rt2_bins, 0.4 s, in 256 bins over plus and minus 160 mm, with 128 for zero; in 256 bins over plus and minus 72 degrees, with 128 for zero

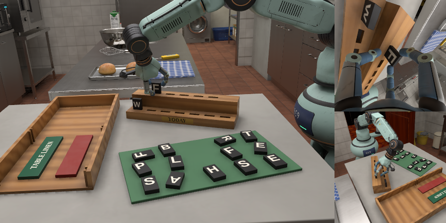R 616 -129 113, -20 -56 -81, -31 -75 59, 47, tips 0 -32 146, 27 16 147, -28 16 147. Base. Camera 594 1052 481, -2 -93 -37, -100 4 -4

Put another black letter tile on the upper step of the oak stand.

0 126 128 143 129 127 128 170 128 128 128 128 128 128 128 128 128 128 128 128
